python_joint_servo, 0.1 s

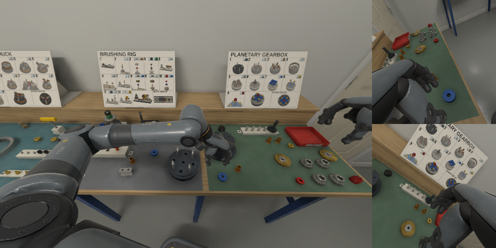R joints 82 117 -67 130 99 -58 28, 500 -341 1144, 0 0 -100, 99 17 0, 62, tips 17 7 124, 27 86 125, 6 86 125, -13 40 67. L joints 51 53 -54 131 74 -64 21, 418 -28 961, -21 -5 -98, -42 90 4, 47, tips 16 -15 123, 26 -78 125, 6 -78 124, -13 -41 66. Torso joints 639. Base. Head 15 42. Camera 131 21 1401, 72 19 -67, 26 -97 0
right.servo_j([1.437, 2.043, -1.169, 2.276, 1.733, -1.016, 0.492])
right.gripper.move(0.062)
right.move_thumb(0.017, 0.007, 0.124)
right.move_index(0.027, 0.086, 0.125)
right.move_middle(0.006, 0.086, 0.125)
right.move_ring(-0.013, 0.040, 0.067)
left.servo_j([0.896, 0.918, -0.941, 2.283, 1.298, -1.119, 0.373])
left.gripper.move(0.047)
left.move_thumb(0.016, -0.015, 0.123)
left.move_index(0.026, -0.078, 0.125)
left.move_middle(0.006, -0.078, 0.124)
left.move_ring(-0.013, -0.041, 0.066)
torso.move(0.639)
base.move(0.000, 0.000, 0.000)
head.move(0.262, 0.734)

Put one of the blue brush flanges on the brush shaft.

right.servo_j([1.438, 2.043, -1.167, 2.276, 1.734, -1.017, 0.493])
right.gripper.move(0.063)
right.move_index(0.027, 0.087, 0.125)
left.servo_j([0.868, 0.877, -1.009, 2.270, 1.223, -1.078, 0.365])
left.move_thumb(0.017, -0.015, 0.123)
left.move_index(0.027, -0.079, 0.124)
